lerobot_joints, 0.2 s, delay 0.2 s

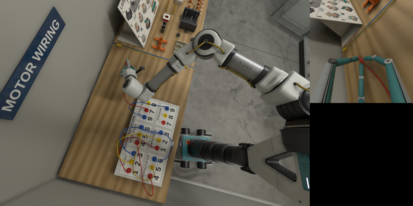R joints 82 41 -120 81 46 -84 -46, 674 -503 33, 20 -74 -64, -16 62 -76, 20, tips 0 -16 200, 15 8 199, -14 8 200. Torso joints 428. Base. Camera 565 -60 847, -10 -25 -96, -99 -7 12
{"j1.pos": 82.4, "j2.pos": 41.0, "j3.pos": -120.4, "j4.pos": 80.8, "j5.pos": 45.6, "j6.pos": -84.3, "j7.pos": -46.1, "grip.pos": 12, "thumb_x.pos": 0.0, "thumb_y.pos": -16.2, "thumb_z.pos": 199.7, "index_x.pos": 14.5, "index_y.pos": 8.1, "index_z.pos": 199.5, "middle_x.pos": -14.5, "middle_y.pos": 8.2, "middle_z.pos": 200.0, "t1.pos": 427.8, "forward.pos": 0.0, "left.pos": 0.0, "turn_left.pos": 0.0}

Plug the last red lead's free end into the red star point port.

{"j1.pos": 81.1, "j2.pos": 38.5, "j3.pos": -122.3, "j4.pos": 75.1, "j5.pos": 46.2, "j6.pos": -80.7, "j7.pos": -46.5, "grip.pos": 12, "thumb_x.pos": 0.0, "thumb_y.pos": -16.8, "thumb_z.pos": 199.8, "index_x.pos": 14.9, "index_y.pos": 8.8, "index_z.pos": 200.0, "middle_x.pos": -14.8, "middle_y.pos": 8.5, "middle_z.pos": 200.0, "t1.pos": 427.3, "forward.pos": -0.1, "left.pos": 0.0, "turn_left.pos": 0.0}
